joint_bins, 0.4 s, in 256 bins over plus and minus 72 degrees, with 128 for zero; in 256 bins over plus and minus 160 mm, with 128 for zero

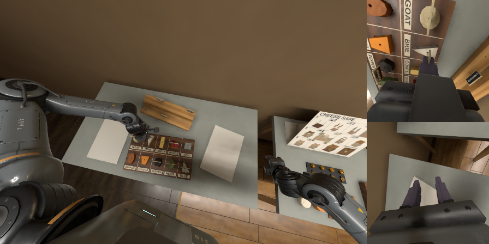R joints 60 79 -87 129 -54 -48 6, 408 -374 215, 49 -17 -86, -77 -54 -34, 36. L joints 80 61 -122 119 -54 -24 -115, 308 307 105, 0 0 -100, 97 23 0, 3. Torso joints 557. Base. Head 22 69. Camera 212 21 864, 34 13 -93, 37 -93 0

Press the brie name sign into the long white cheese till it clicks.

128 128 128 128 128 128 128 98 126 127 128 126 130 127 128 0 128 128 128 128 128 128
